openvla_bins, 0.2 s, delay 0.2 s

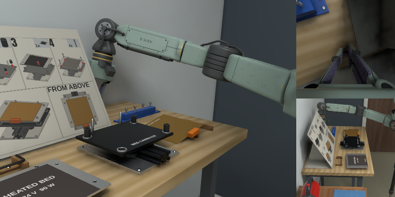R -181 27 927, -24 97 8, -80 -15 -58, 14. Base. Camera 259, 5 -98 -21

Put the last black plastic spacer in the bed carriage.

128 122 126 128 128 128 19 128 128 128
